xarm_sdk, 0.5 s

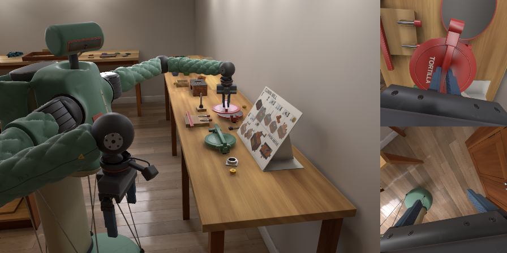R 495 -627 246, 0 0 -100, 0 -100 0, 110. L 660 521 133, 0 1 -100, 99 11 0, 14. Base. Camera 760 -1178 717, -17 91 -39, 98 17 -1
right.set_servo_cartesian([494.6, -626.8, 246.1, 180.0, 0.1, 0.0])
right.set_gripper_position(850)
left.set_servo_cartesian([660.1, 520.8, 132.8, 179.8, -0.7, 96.3])
left.set_gripper_position(107)
base.move(0.0, 0.0, 0.0)

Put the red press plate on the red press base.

right.set_servo_cartesian([494.3, -626.4, 246.3, 179.9, 0.1, 0.0])
left.set_servo_cartesian([640.9, 637.1, 110.6, 179.9, -0.6, 105.8])
left.set_gripper_position(0)
